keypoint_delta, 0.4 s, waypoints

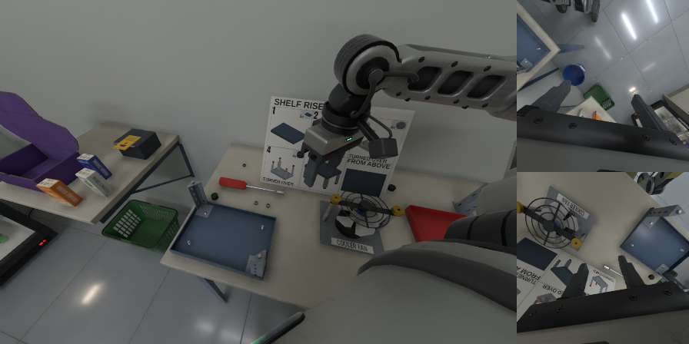R 135 274 259, -1 100 0, -85 -1 -53, 55. L -458 186 63, 0 100 0, -90 0 -44, 110. Base. Head -26 46. Camera 496, 0 72 70, 100 0 0

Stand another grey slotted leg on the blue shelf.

R597485547513499470491500532 L500500500500500500500500500 B500500500 E499499
